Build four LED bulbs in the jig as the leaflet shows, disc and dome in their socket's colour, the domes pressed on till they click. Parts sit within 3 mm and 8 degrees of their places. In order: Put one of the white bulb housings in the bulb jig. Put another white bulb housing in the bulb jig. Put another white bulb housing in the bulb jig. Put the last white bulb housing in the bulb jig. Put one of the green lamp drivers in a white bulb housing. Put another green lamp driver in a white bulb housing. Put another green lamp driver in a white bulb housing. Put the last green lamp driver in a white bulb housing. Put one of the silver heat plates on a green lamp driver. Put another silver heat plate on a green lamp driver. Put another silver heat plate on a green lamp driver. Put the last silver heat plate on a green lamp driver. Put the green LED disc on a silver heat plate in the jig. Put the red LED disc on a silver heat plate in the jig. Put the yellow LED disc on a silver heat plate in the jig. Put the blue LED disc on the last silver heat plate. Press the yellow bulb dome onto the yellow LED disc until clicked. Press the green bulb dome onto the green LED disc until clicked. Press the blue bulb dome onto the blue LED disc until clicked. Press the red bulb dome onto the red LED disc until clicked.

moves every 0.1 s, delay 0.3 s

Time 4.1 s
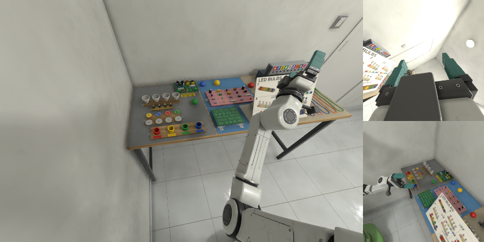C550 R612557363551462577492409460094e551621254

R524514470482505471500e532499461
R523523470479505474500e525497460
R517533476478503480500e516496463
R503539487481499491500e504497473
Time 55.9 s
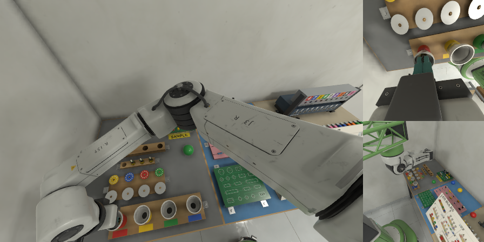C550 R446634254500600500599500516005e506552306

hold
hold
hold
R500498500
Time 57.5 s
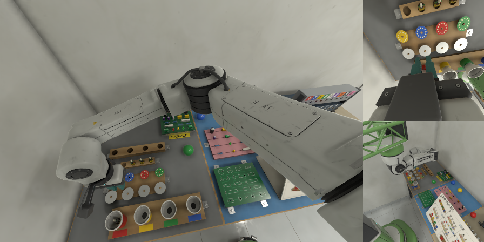C550 R446627282500600500599500516015e518547315

R499513535
R499513522
R500508510
hold
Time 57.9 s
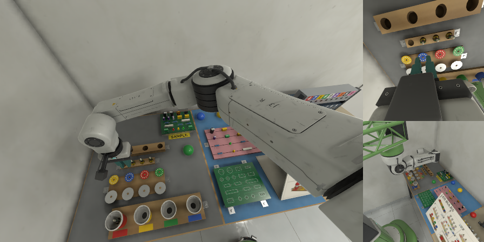C550 R445631303500600500599500516015e523548317

R500500500
hold
hold
hold
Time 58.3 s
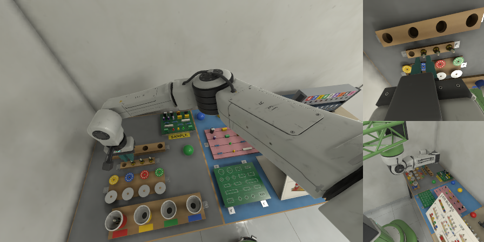C550 R445635309500600500599500516015e523550316

hold
R500505499
R500511499
R500515499
R500513500
R501508500
hold
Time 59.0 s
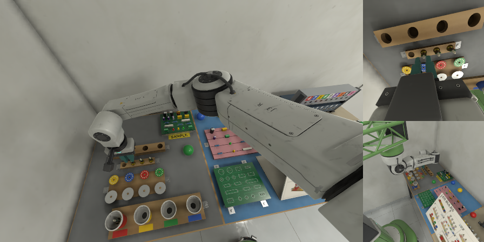C550 R445636309500600500599500516015e523551316

R500500500
R500500500500500501491
hold
hold
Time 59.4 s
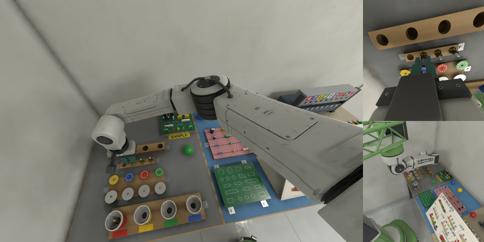C550 R445641309500600500599500516015e522553315

hold
hold
hold
hold
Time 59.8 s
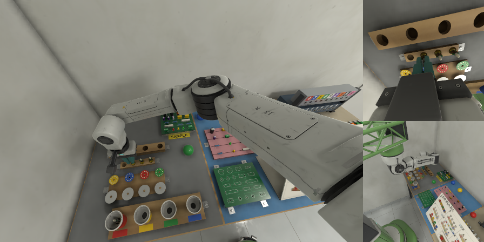C550 R445641309499600500599501516006e523553315

hold
R500490500
R501479498
R504468491
R509463482
R515465470e510484508
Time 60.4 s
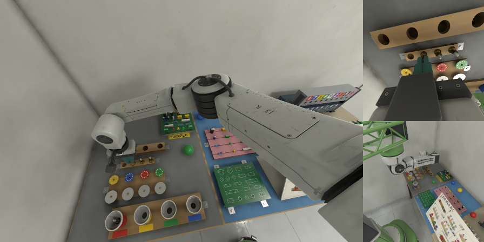C550 R445638309499600500599501516005e523553316

R520473460
R522481454499500499500
R523485451
R524490450
